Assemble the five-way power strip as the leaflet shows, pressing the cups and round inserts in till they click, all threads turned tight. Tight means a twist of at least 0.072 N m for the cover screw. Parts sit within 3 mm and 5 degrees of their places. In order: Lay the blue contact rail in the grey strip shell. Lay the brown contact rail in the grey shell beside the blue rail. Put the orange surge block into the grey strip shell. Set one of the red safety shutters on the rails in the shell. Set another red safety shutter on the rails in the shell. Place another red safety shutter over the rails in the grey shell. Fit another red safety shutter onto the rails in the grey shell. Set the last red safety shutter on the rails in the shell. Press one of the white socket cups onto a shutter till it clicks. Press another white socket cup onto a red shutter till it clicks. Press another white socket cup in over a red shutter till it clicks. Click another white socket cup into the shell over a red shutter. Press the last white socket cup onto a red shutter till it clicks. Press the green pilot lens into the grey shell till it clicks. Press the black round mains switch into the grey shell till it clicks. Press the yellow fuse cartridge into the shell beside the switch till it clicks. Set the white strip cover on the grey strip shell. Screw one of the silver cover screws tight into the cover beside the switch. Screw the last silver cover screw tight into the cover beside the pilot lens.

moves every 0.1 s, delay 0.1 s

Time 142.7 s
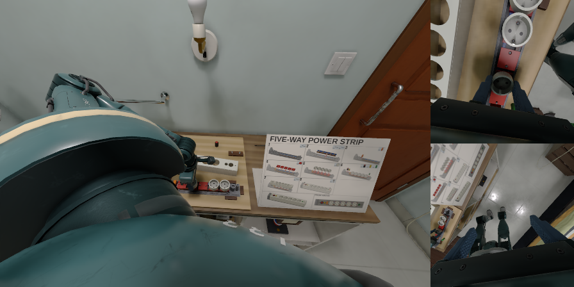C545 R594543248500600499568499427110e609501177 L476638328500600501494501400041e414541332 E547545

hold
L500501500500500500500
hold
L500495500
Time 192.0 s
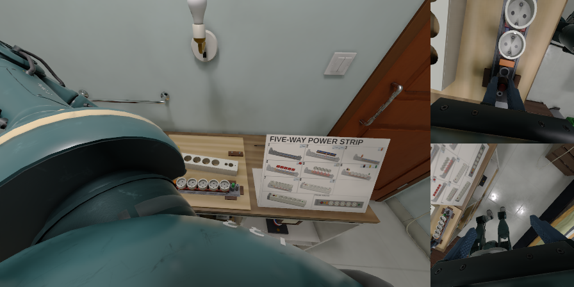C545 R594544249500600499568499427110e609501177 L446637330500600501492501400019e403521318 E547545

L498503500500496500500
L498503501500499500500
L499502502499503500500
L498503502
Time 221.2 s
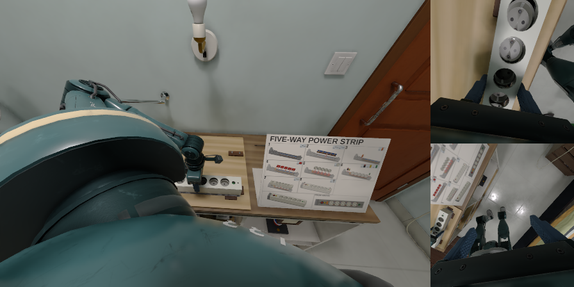C545 R594543248500600499568499427110e609501176 L483636328500600501494501400058e417545334 E547545

L500504500
L500505500
L500506500
L500506500
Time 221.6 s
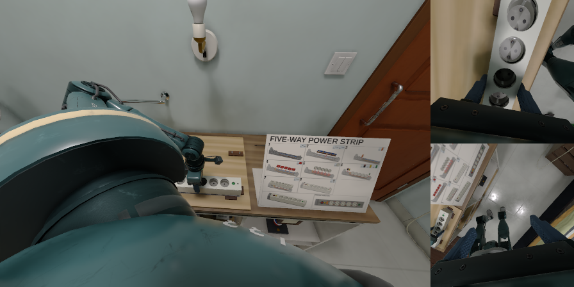C545 R594543248500600499568499427110e609501176 L483638328500600500494500400058e417546335 E547545

L500504500
hold
L499500500
hold
L499500500500500501514
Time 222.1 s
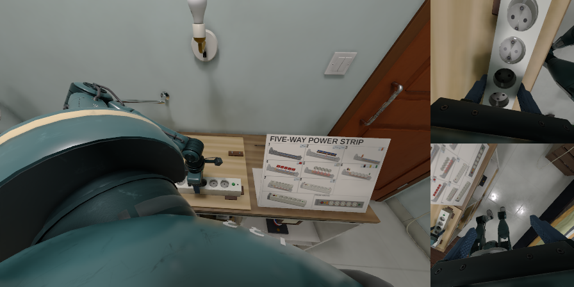C545 R594543248500600499568499427110e609501176 L483639328500600501494501400058e418547335 E547545

hold
L500500500500500500500
hold
hold
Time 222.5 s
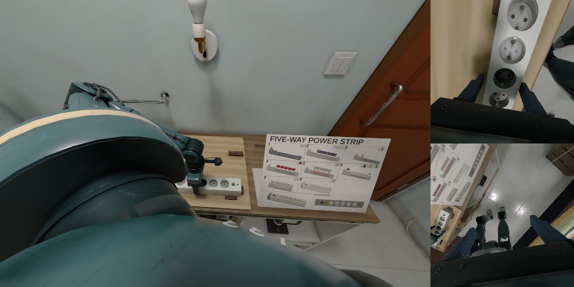C545 R594543248500600499568499427110e609501176 L482639328500600501494501400072e418546335 E547545

L500492500
L500480500
L506474507500495500500
L515474518500488500460
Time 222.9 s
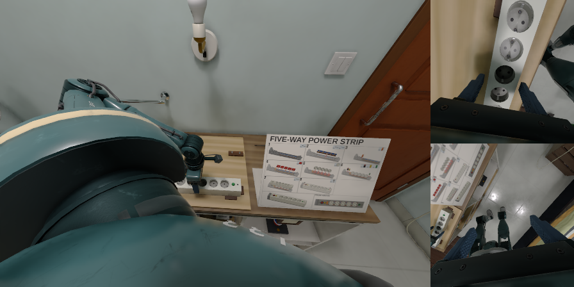C545 R594543248500600499568499427110e609501176 L483634328500600501495501400072e417544334 E547545

L523482528500481500460
L528492534500477500460
L531499538500474500462
L532502539500474500500
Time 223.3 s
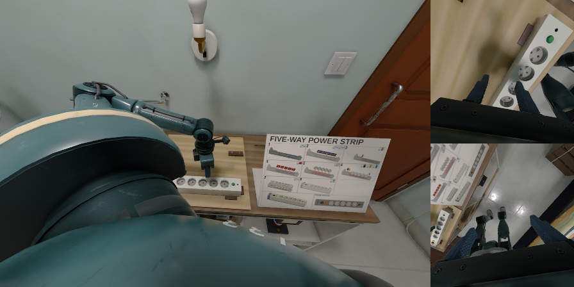C545 R594543248500600499568499427110e609501176 L493627340500600501524501403049e420547337 E547545

L532503539500474500500
L532505539500474500500
L531507538501474500500e533519510
L531508538501475500500e535516509
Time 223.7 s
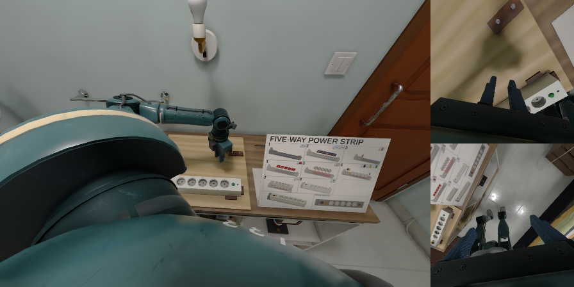C545 R594543248500600499568499427110e609501176 L507629357500600500559500419025e433558341 E547545

L530509537501476500500
L528510535500477500500
L523511528501481499500
L517512521501486499500
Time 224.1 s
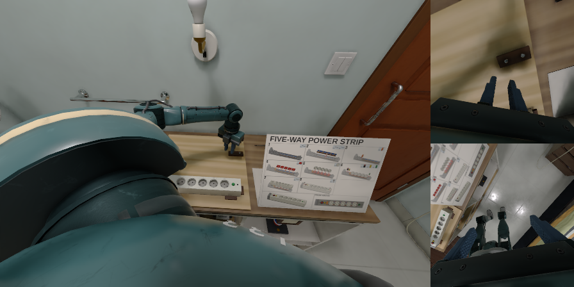C545 R594543248500600499568499427110e609501176 L519633372500600499584500445025e448565345 E547545

L509509512501492500500
L503504505
hold
hold
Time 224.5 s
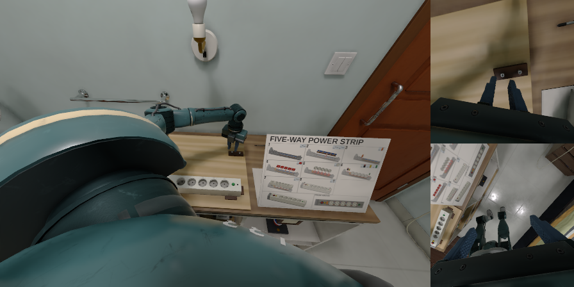C545 R594543248500600499568499427110e609501176 L523636376500600500589500454025e456568345 E547545

L500508499
L500515499
L499516499
L499513500
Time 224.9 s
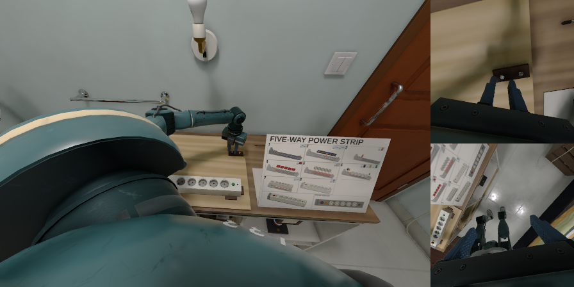C545 R594543248500600499568499427110e609501176 L523640376500600500589500454025e456569344 E547545

L500508500
L500504500
hold
hold
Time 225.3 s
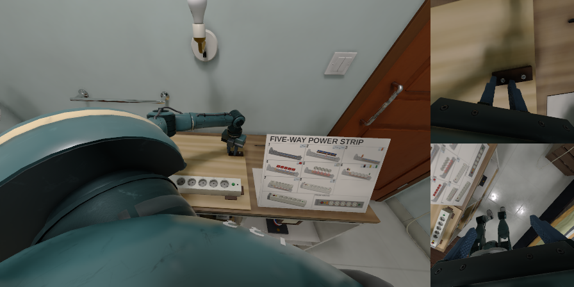C545 R594543248500600499568499427110e609501176 L523643376500600501589500454025e456571344 E547545

L500500500500500500475
hold
hold
hold
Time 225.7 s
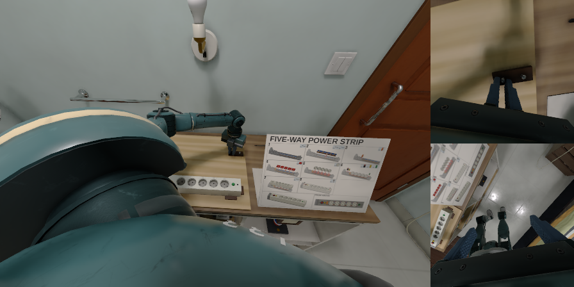C545 R594543248500600499568499427110e609501176 L523643376500600501589500454009e456571344 E547545

hold
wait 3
L499489500
L496478498
L482475490500501500500
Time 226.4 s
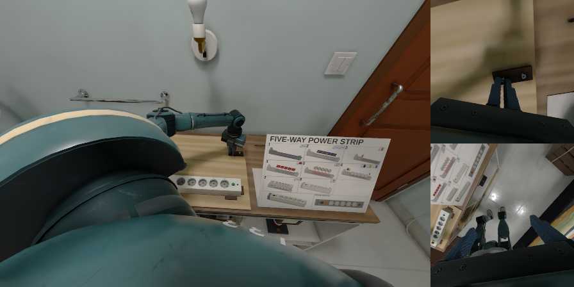C545 R594543248500600499568499427110e609501176 L522641376500600501589500454008e456570344 E547545

L466478481500503500500
L455483475499504500500
L453486473499504500500
L452489472499505500500
